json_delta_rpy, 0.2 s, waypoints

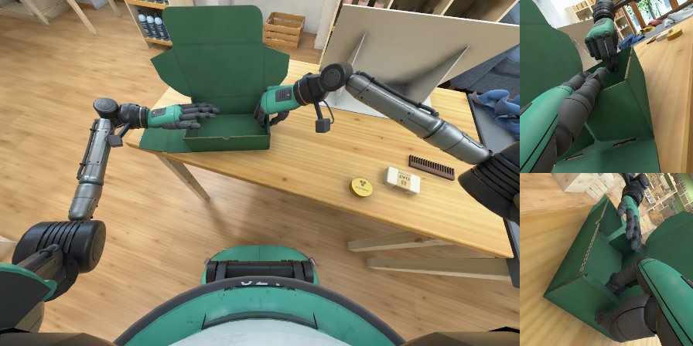R 542 -26 54, 25 15 -96, 2 99 16, 3, tips 15 40 123, 24 57 125, 9 58 125, -9 40 58, -21 39 53. L 527 199 12, -1 -56 -83, -25 81 -54, 30, tips 57 -103 74, 27 -143 97, 4 -153 102, -18 -144 98, -39 -123 86. Base. Head 0 50. Camera 171 -1 457, 44 0 -90, 0 -100 0

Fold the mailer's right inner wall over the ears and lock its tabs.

{"right": {"position": {"x": 0.7, "y": 0.8, "z": -0.8}, "rotation": {"roll": 0.0, "pitch": 0.1, "yaw": 0.1}, "grip": 0.00, "thumb": {"thumb_x": 5.0, "thumb_y": 33.0, "thumb_z": -18.0}, "index": {"index_x": -4.0, "index_y": -19.8, "index_z": -9.2}, "middle": {"middle_x": -3.8, "middle_y": -18.7, "middle_z": -10.8}, "ring": {"ring_x": -1.0, "ring_y": 1.0, "ring_z": -1.7}, "little": {"little_x": 0.1, "little_y": 1.0, "little_z": -1.8}}, "left": {"position": {"x": -3.3, "y": -1.1, "z": -14.3}, "rotation": {"roll": 0.3, "pitch": 3.4, "yaw": -0.1}, "thumb": {"thumb_x": -1.8, "thumb_y": -0.7, "thumb_z": 0.4}, "index": {"index_x": 0.1, "index_y": -0.2, "index_z": -0.4}, "middle": {"middle_x": -0.1, "middle_y": -0.1, "middle_z": -0.2}, "ring": {"ring_x": -0.1, "ring_y": 0.0, "ring_z": 0.0}, "little": {"little_x": -1.1, "little_y": 4.0, "little_z": 2.0}}, "base": {"forward": -0.1, "left": 0.0, "turn_left": 0.0}, "head": {"pan": 0.1, "tilt": 0.0}}
